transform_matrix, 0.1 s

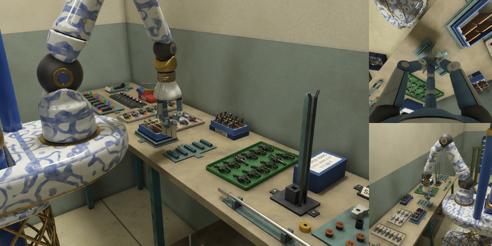R 392 23 112, -1 -1 -100, 96 29 -1, 0, tips 0 -9 146, 6 4 146, -5 4 146. Base. Camera -178 -898 539, 53 77 -37, 81 -58 -4
matrix: -0.290 0.957 -0.009 0.392 0.957 0.290 -0.005 0.023 -0.003 -0.010 -1.000 0.112; gripper: 0.000; thumb: 0.000 -0.009 0.146; index: 0.006 0.004 0.146; middle: -0.005 0.004 0.146
base: 0.000 0.000 0.000

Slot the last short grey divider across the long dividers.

matrix: -0.543 0.839 -0.007 0.399 0.839 0.543 -0.003 0.052 0.001 -0.008 -1.000 0.113; gripper: 0.020; thumb: 0.000 0.011 0.133; index: -0.018 -0.010 0.127; middle: 0.019 -0.011 0.127
